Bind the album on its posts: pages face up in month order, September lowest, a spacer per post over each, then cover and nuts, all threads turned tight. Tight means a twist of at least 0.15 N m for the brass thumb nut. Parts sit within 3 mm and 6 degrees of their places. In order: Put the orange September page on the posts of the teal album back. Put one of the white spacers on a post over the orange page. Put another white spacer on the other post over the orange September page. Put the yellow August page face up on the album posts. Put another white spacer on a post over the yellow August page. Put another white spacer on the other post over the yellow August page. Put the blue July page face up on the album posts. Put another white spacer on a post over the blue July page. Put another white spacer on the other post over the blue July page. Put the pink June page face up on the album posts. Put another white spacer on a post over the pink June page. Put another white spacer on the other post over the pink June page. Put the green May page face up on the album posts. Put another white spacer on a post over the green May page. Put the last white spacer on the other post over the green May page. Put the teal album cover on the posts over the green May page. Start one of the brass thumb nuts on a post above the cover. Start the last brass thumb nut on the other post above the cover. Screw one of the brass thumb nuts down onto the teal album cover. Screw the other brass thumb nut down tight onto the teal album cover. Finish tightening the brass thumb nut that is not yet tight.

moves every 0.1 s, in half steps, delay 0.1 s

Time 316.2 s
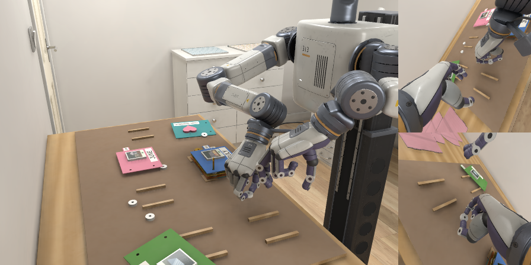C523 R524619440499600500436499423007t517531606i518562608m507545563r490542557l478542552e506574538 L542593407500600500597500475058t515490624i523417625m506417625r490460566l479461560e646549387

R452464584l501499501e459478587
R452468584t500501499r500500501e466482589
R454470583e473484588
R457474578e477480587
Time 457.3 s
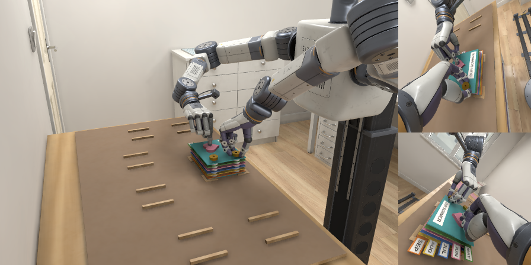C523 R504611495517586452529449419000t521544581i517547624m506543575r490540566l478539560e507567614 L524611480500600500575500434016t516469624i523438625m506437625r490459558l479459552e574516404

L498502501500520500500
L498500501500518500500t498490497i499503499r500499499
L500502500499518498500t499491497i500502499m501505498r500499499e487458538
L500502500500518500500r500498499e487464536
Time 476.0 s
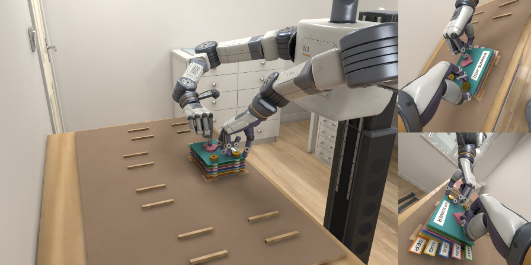C523 R504611495517586452529449419000t521544581i517550625m506543575r490540566l478539560e507566614 L524611479500600501600500493030t511477625i523431625m507431625r490460566l479461560e567531402

L498502504500386500500
L498500507500386500500t510498500e412522588
L499500508499390498500t515499500e423514592
L499502506498394497500t508498500i500503500m500503500e440502581
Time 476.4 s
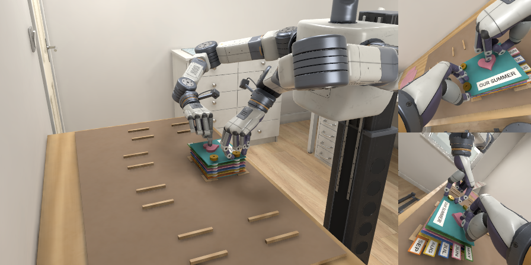C523 R504611495517586452529449419000t521544581i517550625m506543575r490540566l478539560e507566614 L524611480499600501573500568029t516475624i524431625m507431625r490460566l479461560e550535419

L501502502499416498500t500495500i499502500m500501500e462496561
L502500499499440498500t498491498i499503499m500503499r500500497l500500498
L500500497499466498500t499488497i499504499m500504498l501500497
Lt500488496i499506498m500506498r500500497
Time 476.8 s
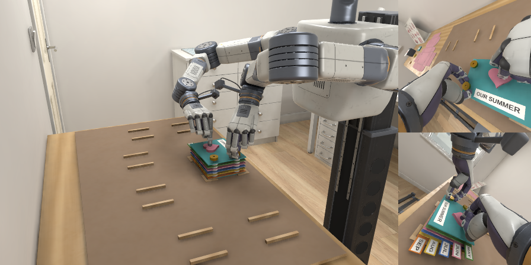C523 R504611495517586452529449419000t521544581i517550625m506543575r490540566l478539560e507567614 L524611480500600500535500594019t516469623i523434625m506435624r490460564l479461558e544536428

Lt500489497i499505499r500500497l501499497
Lr500500497
Lr500500497l500500498
Lt501489497r500500497l500500498
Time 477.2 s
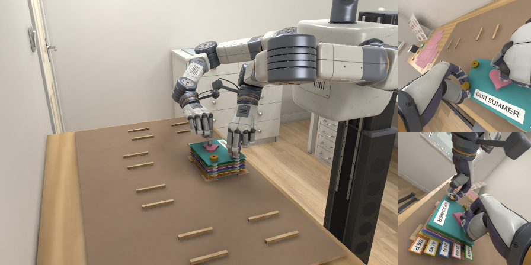C523 R504611495517586452529449419000t521544581i517550625m506543575r490540566l478539560e507567614 L524611480500600500534500594018t515468623i523435625m507436624r490460560l479460554e544536428

L499500498500520500500i500505499l500500498
L499502498500546500500r500499497l500499498
L499502498502574499500e528474462
L499500498502598499500
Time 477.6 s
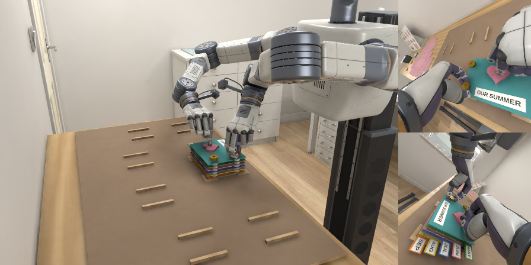C523 R504611495517586452529449419000t521544581i517550625m506543575r490540566l478539560e507567614 L524611480500600500561500580017t516468623i524436625m507436624r491459557l479459552e547533424

L499500498501610502500t501488497m499504499r499499499l500499499e563472424
L499500498501612502500
L499500498501614502500e587482417
L499502498500614500500r500499499
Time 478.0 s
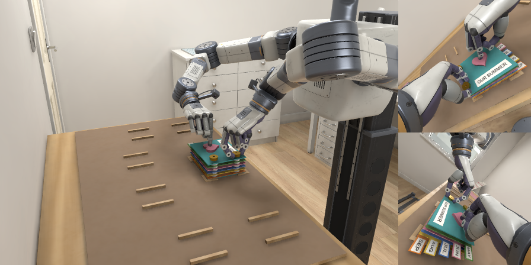C523 R504611495517586452529449419000t521544581i517550625m506543575r490540566l478539560e507567614 L524611480500600500599500511017t516468624i524436625m505436624r490458557l478459551e562528408

L499502498500612500500e580474444
L497502500502606499500
L497500500503582500500e528446506
L496500501504548502500
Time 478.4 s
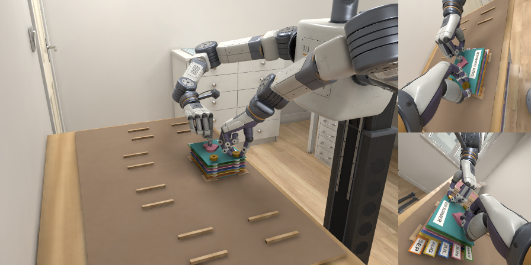C523 R504611495517586452529449419000t521544581i517550625m506543575r490540566l478539560e507567614 L524611479500600500579500438017t517468624i524436625m505436624r490457556l478458551e574520401

L497500502503526500500
L497502502502518499500
L497502502500518500500
L498500501500518500500
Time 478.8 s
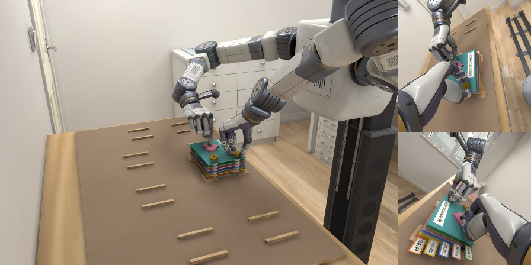C523 R504611495517586452529449419000t521544581i517550625m506543575r490540566l478539560e507567614 L524611479500600500570501429017t517468624i524436625m505437624r490457556l478458551e574513405

L500502503500518497500e486458537
L500502503500518497500e484460541
L496500501500516500500e490476526
L496500501498516501500e495500504
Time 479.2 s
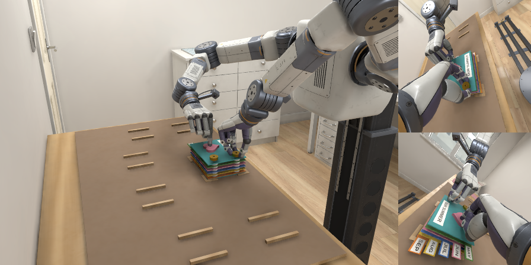C523 R504611495517586452529449419000t521544581i517550625m506543575r490540566l478539560e507567614 L524611479500600500559500419016t517468624i524436625m505437624r490457556l478458551e572506412

L497502502500518500500e502524480
Ri499505501 L498502504502520499500t498488496m501503499
L498502504500528497500e512580442
L498502501499546498500
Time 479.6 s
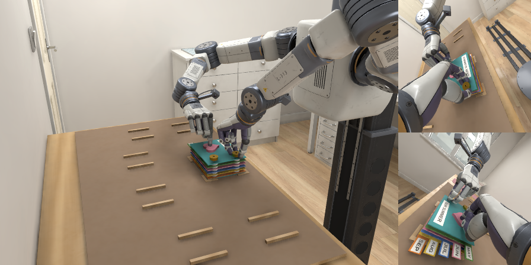C523 R504611495517586452529449419000t521544581i517550625m506543575r490540566l478539560e507567614 L524611479500600500547500412017t517468624i524437625m506437624r490457556l478458551e573515404

L498500501500564500500
L498500501502576499500e485598478
L498502501500594497500
Ri499506501 L498502504500608497500e440560530
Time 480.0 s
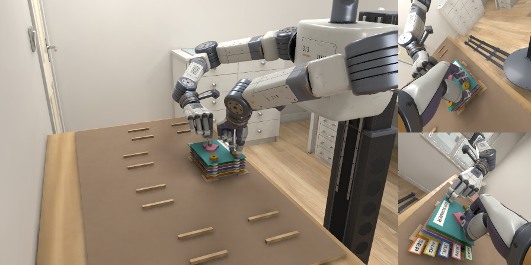C523 R504611495517586452529449419000t521544581i517550625m506543575r490540566l478539560e507567614 L524611479499600499494499400017t517468624i524436625m506436624r490457556l478458551e571536399

L500500503500614497500e426538552
L500500503500616497500
L500500503500616497500e425514573
L501500504499614498500
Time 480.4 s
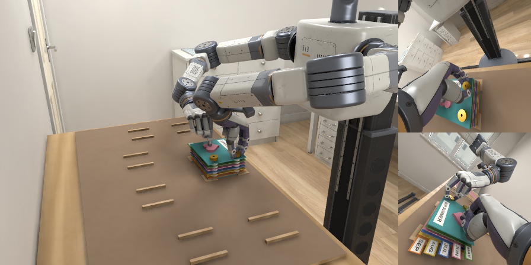C523 R504611495517586452529449419000t521544581i517550625m506543575r490540566l478539560e507566614 L523611479499600501416500445017t517468623i524436625m506436624r490457556l478458551e556542410

L501500504499616498500e439498577
L502500503499614498500
L501500502499616498500t497489497e455490572
L501500502497602500500
